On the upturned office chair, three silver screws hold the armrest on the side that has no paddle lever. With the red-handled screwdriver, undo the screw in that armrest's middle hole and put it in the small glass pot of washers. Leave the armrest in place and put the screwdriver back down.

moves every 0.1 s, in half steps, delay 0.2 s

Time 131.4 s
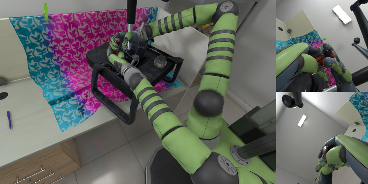C549 R486579385490500401401500510024t515523647i524564644m506560644e598541409 L484591406507500600600500493029t515483647i523440644m506439644e552586266

R473498491i499495500 L530496505t499496500
R475496505i500496499 L529496491
R485498522i500500499 L521498472t500501500
R494498538 L515498459t500502500
R496500548e482516516 L510500453
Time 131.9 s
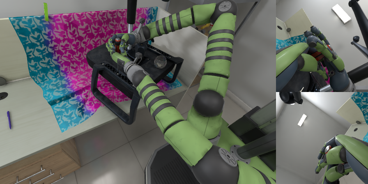C549 R482579382490500400400500510025t515520647i523559644m506561644e595541410 L487591409507500600600500493023t514476647i524438644m506439644e553585268

R503498543t500504500i500501501 L497500457t500502500i499504500
R513498530t500506500 L485498472i499506500
R524496515t500508499 L478498485i499507499
R534496504 L470496495i499505499
R533496492t500506500i500498499 L475498505i499503499
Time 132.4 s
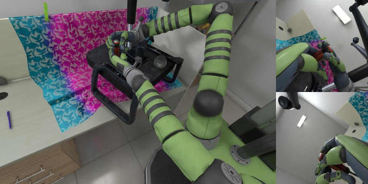C549 R482579389490500401401500510029t515518647i523562645m506561644e594542411 L486591402509500600600500491025t515479647i523438644m506439644e550585260

R525498473 L489498521i500499500
R515498459t500497500 L500498534i501498500
R504500450t500496500i500493498 L503498543t500495500i501497500
R495500455i499493498 L507500539t500494500
R486500466t500498500i499493498 L515498528
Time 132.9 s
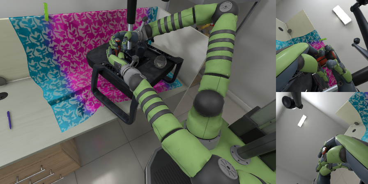C549 R486579386490500401401500510024t515524647i524565644m506561644e598540409 L484591405507500600600500493028t515483646i523440644m506439644e552586266

R480498480 L522498515t501494500
R475498489i499495499 L530496505
R477496505e475506509 L529498491t500497500
R485498522i500502501e479508512 L521498472t500501500
R492498537i500503502e482512514 L515498459t500503500
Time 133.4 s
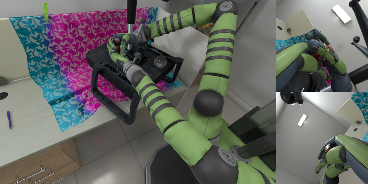C549 R483579381490500400400500510023t515521647i523558642m506561644e596540409 L486591410507500600600500493023t515477647i523439643m506439644e553585269

R494498548i500503501e484518518 L508498453i499505500
R503498543t500504500e488518515 L497498459
R515498530e499510508 L485498472i499507499
R526496515t500507500e510502499 L478498485i499508499
R534496504t500506500e517496494 L472496495i499506499
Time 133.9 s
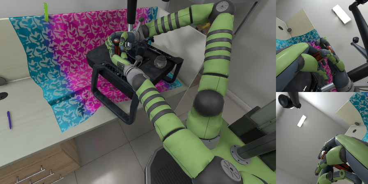C549 R481579387489500401401500511030t515516646i523560644m506561644e594541411 L487590403508500600600500492027t515479647i524434645m506439644e551584261

R531496492i500499500e517492492 L477498505i500504499
R523498475e515490490 L489498521i500499500
R515498459t500499500i500496499e509490489 L500500534t499498500i501497500
R506500450t500498500i499494499e505490489 L503500543t499496500
R501500454i499493499 L504500539t499495500i500498500
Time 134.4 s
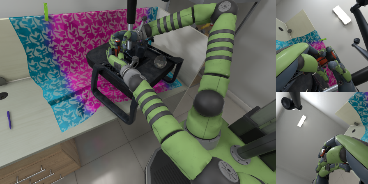C549 R486579387490500401401500510025t515523647i524566645m506561644e597540409 L484590404508500600600500492027t515482647i523442643m506439644e551586264

R500500466t500498500i499493499 L503498529
Ri499492499 L500498516t500494500
R504500486i499493498 Lt500494500
Lt500494500
Ri499494499 Lt500494500
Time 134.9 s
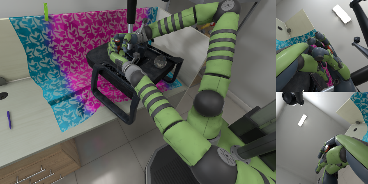C549 R486579382490500400400500510026t515521647i524562644m506561644e597539408 L484591409506500600600500494027t515482647i523439643m506439644e553586270

Lt500493500
hold
Ri498495499
Lt500493500
R503502494 L496498498
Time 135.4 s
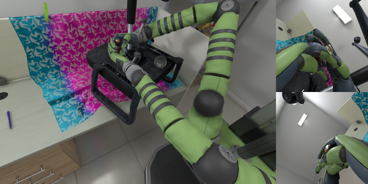C549 R486579382491500400400500509025t515521647i524561644m506561644e596539408 L484591410505501600600500495026t515480647i523439643m506439644e554585271

R496502496 L504498496
R488502497 L513498495
R480500498 L523496497t500495499
R476500499i500498500 L529496495
R480498500 L527496497t500500499
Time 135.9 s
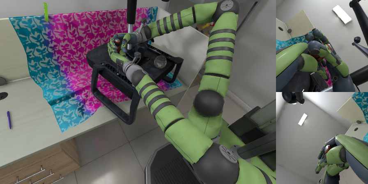C549 R485579381491501400400500509024t515521647i522559643m506561644e596539408 L485591410505501600600500495022t515476647i523439643m506439644e554585270

R488496501i501504501 L519496494t500504500
R495498507t500503500 L517498492t500507500i500502500
R498498514t500505500i501503500 L516498488i500503500
R500498520t500507500 L514498482i500504500
R499498524t500508500i500501500 L513500477i500505500
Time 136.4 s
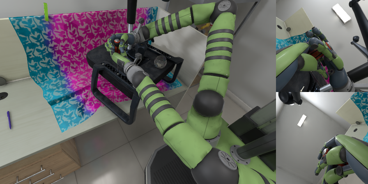C549 R482579382489500401401500511030t515516646i523560644m506561644e595540409 L487591408509500600600499491024t515476647i523436644m506439644e552586266

R499498526t500508500 L511500475i500506499
R497498528t500508500 L507500475i499507499
R497498530t500508500 L505500474i499509498
R497498530t500509500 L503500474i499510498
R497498522 L506500481i499511498
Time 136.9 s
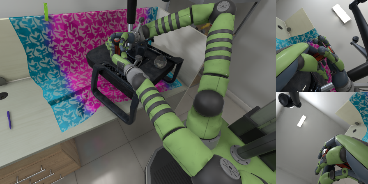C549 R482579385489500401401500511028t515518647i523561644m506561644e594541410 L487590405509500600600499491026t515478647i524434645m506439644e551585262

R498498516t500509500 Li498512497
Rt500510500 Li498514497
L511500495i497515496
Rt500511500 Li497516496
Li497517496
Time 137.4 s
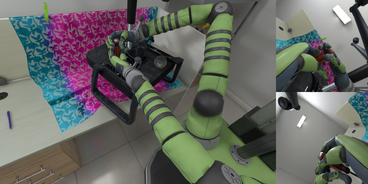C549 R481579389489500401401500511028t515518647i523561644m506561644e594542411 L486591401509500600600500491026t515478647i524433645m506439644e550584259

R500498504t500512500 L510500499i498518495
R508496503 L502500500i498518495
R520496502t500513500 L490500501i498519495
R528494501 L482498502i498517495
R532496500t500512499e513492491 L478500501
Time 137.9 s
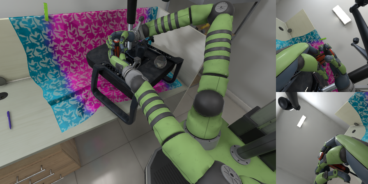C549 R482579389489500401401500511026t515520647i523561644m506561644e594542411 L485590402509500600600500491022t515478647i523441643m506439644e550585260

R525496497t501508499e507492493 L482500500i499506498
Rt501503500 L486500498i500502500
R511498489t501498500i499494499 L492498503t499497500i500498501
R510498481t500493500i499492498 L495498509i500495501
R509498475t500491500i499490498 L500500516t499494500i501493502
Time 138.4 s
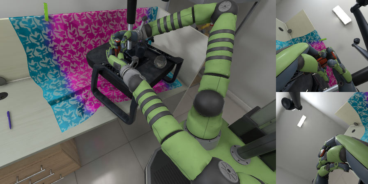C549 R486579389490500401401500510018t515532646i524567645m506562644e596541410 L483590402508500600600500492023t516483647i522451641m506439644e550586262

R507500471t499492500i499490498 L502500520t499493500i501492502
R505500470i498490498 L503500523t499492500i501493502
R503502470 L501500522t499492500
R502502468t500498500 L501498524t500492500
R500502470 L499498522t500492500
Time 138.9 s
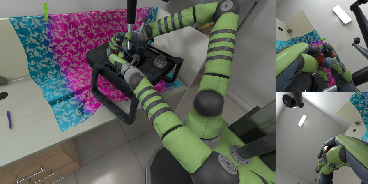C549 R486579385490500400400500510024t515523647i523561644m506561644e597540409 L484591406507500600600500493027t514482647i523440643m506439644e552586265

R502502470 L499498522
Ri499493499 Lt501492500
hold
hold
hold
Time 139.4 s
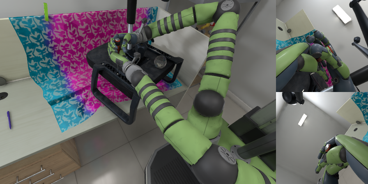C549 R486579382491500400400500509024t515521647i523560643m506561644e596539408 L484591410505500600600500495025t515479647i523439644m506439644e554586270

Ri499495499
R501500494i499496500 L500496500
R493500495 L508496499
R482500496 L518496498
R472500497i499497499 L530496498t499495499
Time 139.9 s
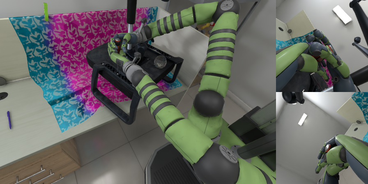C549 R485579382492501400400500508024t515521647i523560644m506561644e596539408 L484591410505501600600500495024t515478647i523439644m506439644e554585270

R473498505 L535496490t499498499
R482498516i500503500 L529496479t499501500
R491498525i501504501 L525498473t500506500
R494498532t500505500i501504501 L519498472t500507500i500505499
R496498536 L512498469i500507499e497474471
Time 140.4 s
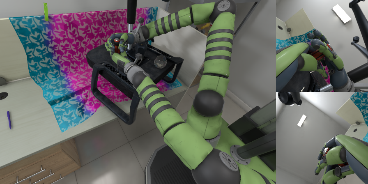C549 R481579383489500401401500511030t515515646i522559644m506561644e594540409 L487590407508500600600499492023t514474646i523434644m506439644e552585265

R496498538t500508500 L508500469i499509499e497478473
R502498534t499510500 L498500470i499512499
R518498522t499511500 L486500480i498514498
R531496512t500511500e508498497 L475498491i498517497
R540496503t500511500e515492492 L468498498i498515496
